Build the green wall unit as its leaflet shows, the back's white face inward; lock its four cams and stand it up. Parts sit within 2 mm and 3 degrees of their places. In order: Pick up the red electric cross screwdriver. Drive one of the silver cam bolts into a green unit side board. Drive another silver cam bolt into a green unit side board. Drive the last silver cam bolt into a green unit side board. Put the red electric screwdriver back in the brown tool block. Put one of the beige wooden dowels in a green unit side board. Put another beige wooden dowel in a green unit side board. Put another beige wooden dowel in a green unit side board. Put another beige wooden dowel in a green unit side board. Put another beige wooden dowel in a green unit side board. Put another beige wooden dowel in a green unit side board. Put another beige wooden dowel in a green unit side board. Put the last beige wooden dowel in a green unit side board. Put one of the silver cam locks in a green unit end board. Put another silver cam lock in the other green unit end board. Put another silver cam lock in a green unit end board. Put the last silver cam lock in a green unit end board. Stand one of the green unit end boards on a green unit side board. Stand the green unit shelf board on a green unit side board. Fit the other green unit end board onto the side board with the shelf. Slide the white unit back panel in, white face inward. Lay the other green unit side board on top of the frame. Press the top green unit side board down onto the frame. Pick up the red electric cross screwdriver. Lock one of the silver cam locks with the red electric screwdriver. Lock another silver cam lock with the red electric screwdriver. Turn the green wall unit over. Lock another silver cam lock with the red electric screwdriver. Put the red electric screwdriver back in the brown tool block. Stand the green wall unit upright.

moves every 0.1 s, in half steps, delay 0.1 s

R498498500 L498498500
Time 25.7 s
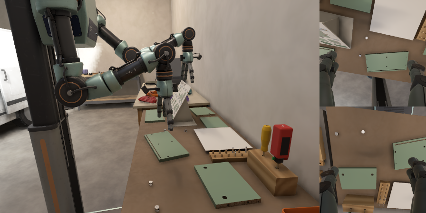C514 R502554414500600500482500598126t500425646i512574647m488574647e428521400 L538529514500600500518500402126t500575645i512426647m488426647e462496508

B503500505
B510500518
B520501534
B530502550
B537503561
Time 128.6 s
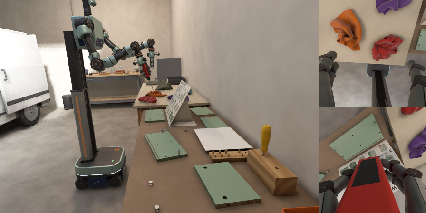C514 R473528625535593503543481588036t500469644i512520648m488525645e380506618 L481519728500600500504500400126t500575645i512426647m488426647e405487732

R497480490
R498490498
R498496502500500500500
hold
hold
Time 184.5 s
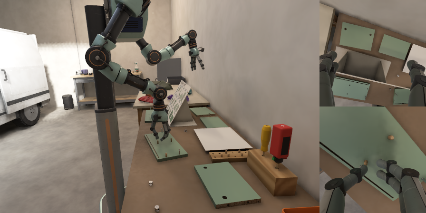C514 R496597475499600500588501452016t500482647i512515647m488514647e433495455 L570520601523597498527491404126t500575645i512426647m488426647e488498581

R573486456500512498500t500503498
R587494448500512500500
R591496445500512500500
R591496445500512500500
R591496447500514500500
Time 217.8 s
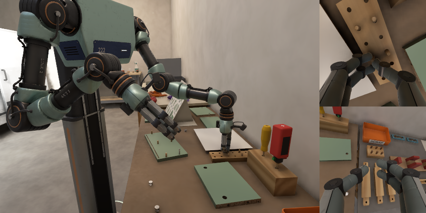C514 R504542358570567477501467406014t500484645i512515646m488515647e394538391 L570603445500600500453500412000t500507644i512491647m488498644e502528485

hold
hold
hold
L498480501498500501500
L498460501
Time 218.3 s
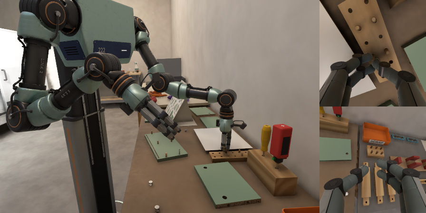C514 R504542358570567477501467406014t500484645i512515646m488515647e394538391 L569601445500600500453500412000t500507644i512491647m488498644e502529485

L500442503
L498432501
L498434501
L498448501
L500470503
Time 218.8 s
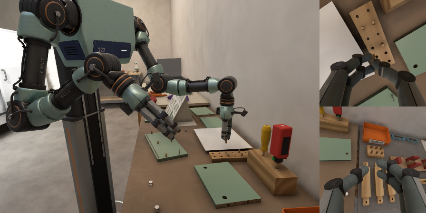C514 R504542358570567477501467406014t500484645i512515646m488515647e394538391 L569586445500600499453499412000t500507644i512491647m488498644e500529485

Li500512495
L500498503
hold
B500501501
L498498501 B496507507
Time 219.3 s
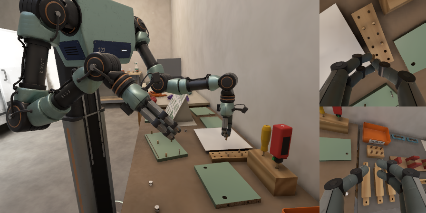C514 R504542358570567477501467406014t500484645i512515646m488515647e394538391 L570584445500600500453500412000t500507644i512491647m488498644e501529485

B490519517
B482532530
B476542540
B472549546
B470553549
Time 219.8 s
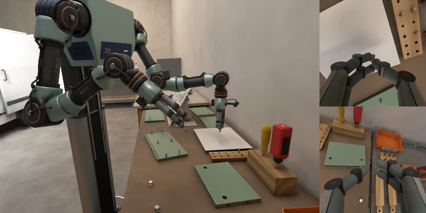C514 R513542382572567484510467406014t500484645i512515646m488515647e400538404 L570584476500600500462500408000t500507644i512491647m488498644e498529504

B471551549
B474545544
Lt500492497i500513494 B480535534
B487524523
B494510511
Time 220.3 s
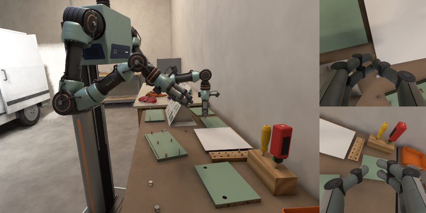C514 R523541426574567495524466409014t500484645i512515646m488515647e408538428 L565584526500600499476499403000t500507645i512491647m488498644e489529545

hold
hold
L499498496502500499500
hold
hold
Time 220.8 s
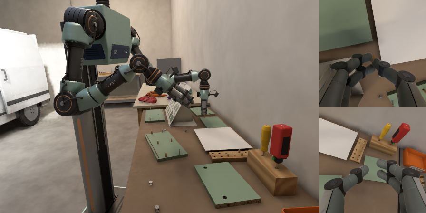C514 R524542426574567496525467409014t500484645i512515646m488515647e409538431 L564584527500600500477500403000t500507645i512491647m488498644e487529548

hold
hold
hold
hold
hold
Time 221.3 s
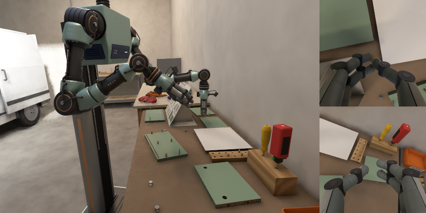C514 R524542427574567496525467409014t500484645i512515646m488515647e409538431 L564584528500600500477500403000t500507645i512491647m488498644e487529548

L471494497494498502500
L441490491487496505500
L414488489483496507500
L401486489481494507500
L395486494481494505500
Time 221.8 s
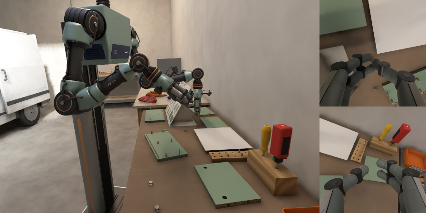C514 R523542427574567496525467409014t500484645i512515646m488515647e409538431 L551582526497600491480491402000t500507645i512491647m488498644e478534549

L393488501483494505500
L396492515488494503500
L400496529496494501500
L406502546502494499500
L411508559507494497500
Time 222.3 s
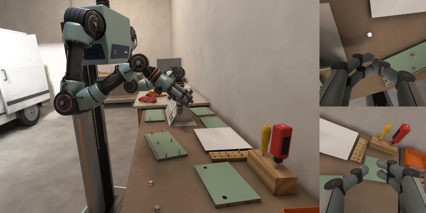C514 R523542427574567496525467409014t500484645i512515646m488515647e409538431 L524580530496598481486480403000t500507645i512491647m488498644e453541554

L425514571512494497500
L434520578514494497500
L440522582516496496500
L442522587516496498500
L445522588518496497500
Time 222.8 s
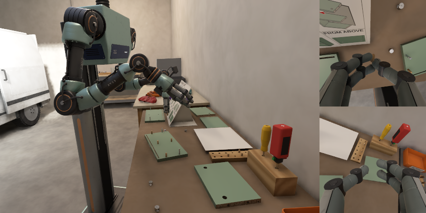C514 R524542427574567496525467409014t500484645i512515646m488515647e409538431 L506585550500600492490492401000t500507645i512491647m488498644e431539570

L446524588520496496500
L450524586517496495500
L454524580517498495500
L468528556512498497500
L483530528506498500500
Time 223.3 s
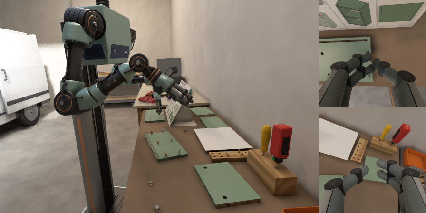C514 R523542427574567496525467409014t500484645i512515646m488515647e409538431 L493591573504600508493508401000t500507645i512491647m488498644e418529596

L494520511
hold
hold
L497500499
hold
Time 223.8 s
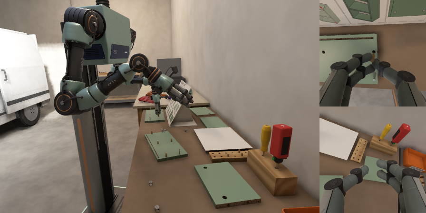C514 R523542427574567496525467409014t500484645i512515646m488515647e409538431 L492595575504599510494510401000t500507645i512491647m488498644e416527598

hold
L501512502
L499524503
L499526503501500497500
L499522503
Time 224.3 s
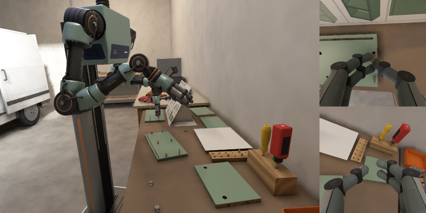C514 R523542427574567496525467409014t500484645i512515646m488515647e409538431 L492598576504599510494510401000t500507645i512491647m488498644e416528597

L498518501
L499512498t500492497i500514494m500503499
L500506500
hold
hold
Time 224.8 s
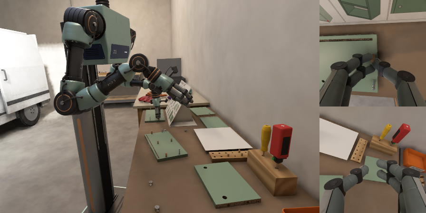C514 R523542427574567496525467409014t500484645i512515646m488515647e409538431 L492602576505599510494510401000t500507645i512492647m488498644e415529595

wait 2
L498496501
L498494501
L498498501
L498502501
L498504501
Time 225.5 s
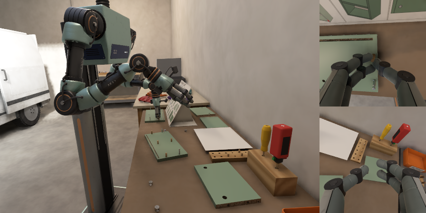C514 R523542427574567496525467409014t500484645i512515646m488515647e409538431 L492602576505599510494510401000t500508645i512492647m488499644e415528595

L498502501
hold
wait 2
L498496501
L500494500
L502498499
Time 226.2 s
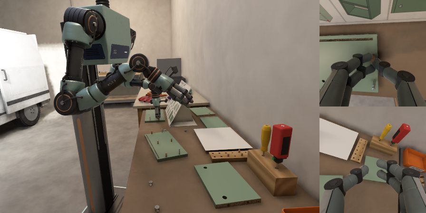C514 R523542427574567496525467409014t500484645i512515646m488515647e409538431 L492602576505599510494510401000t500508646i512492647m488499644e415528595

L502502499
L502502499
hold
hold
hold
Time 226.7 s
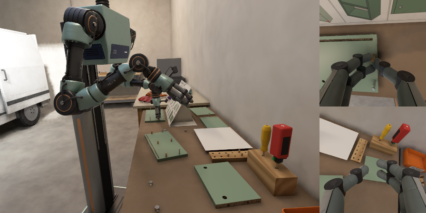C514 R523542427574567496525467409014t500484645i512515646m488515647e409538431 L492602576505599510494510401000t500508646i512492647m488499644e416529595

hold
L500508500t500489495i500515492m500504498
L500512500t500492496i500512494m500503498
L500510500t500497499i500504499m500501500
Lt500501500i500499500m500499500
Lt500503500i500498500m500497500
Lt500504500i500497500m500496500
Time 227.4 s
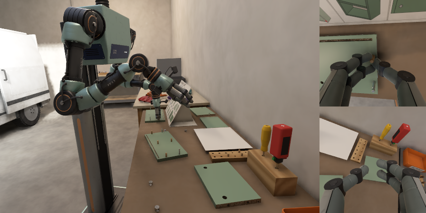C514 R523542427574567496525467409014t500484645i512515646m488515647e409538431 L492603575505599510494510401000t500508645i512491647m488498644e416529594

Lt500505500i500496500m500495500
Lt500507500i500495500m500492502
Lt500505500i500497500m500492502
Lt500502500m500493502
Lm500495501
